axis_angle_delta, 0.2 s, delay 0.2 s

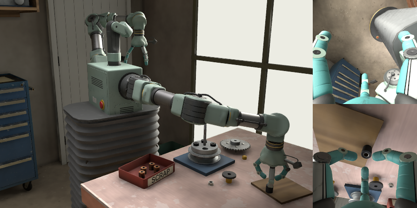R 331 -705 54, 12 11 -99, -93 35 -8, 35, tips 0 -26 132, 22 13 132, -22 13 132. L 290 248 398, 0 0 -100, 0 -100 0, 142, tips 0 82 147, 71 -41 147, -71 -41 147. Base. Camera -576 -1396 636, 50 83 -26, 86 -51 0

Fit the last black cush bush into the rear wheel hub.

right position: 0.1 0.1 -2.5; gripper: 3.6; thumb: 0.0 0.1 0.0; index: 0.0 0.0 0.0; middle: 0.0 0.0 0.0
left position: 0.0 0.0 0.0
base: 0.0 0.0 0.0
